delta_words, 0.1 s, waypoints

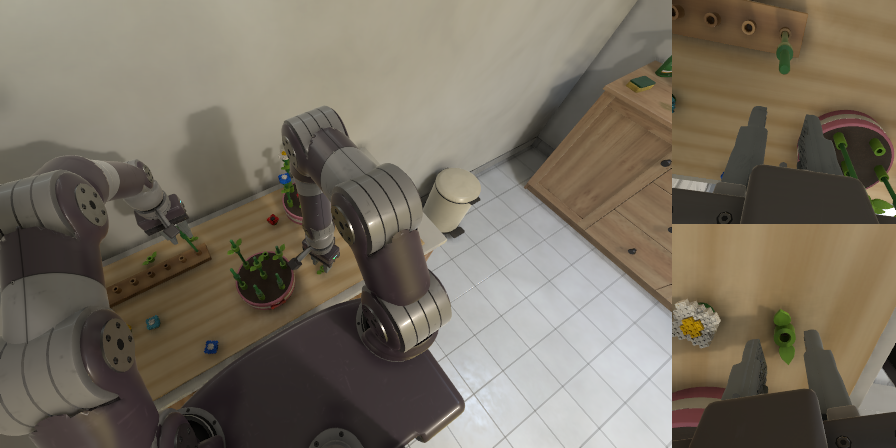R -40 828 369, 0 100 0, 81 0 -59, 32. L -401 676 382, 0 100 0, 86 0 51, 28. Base. Camera 882, 0 85 52, 100 0 0

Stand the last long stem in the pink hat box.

R right 0 L left 13 down 13 away 7 tipaway 0 B500499500
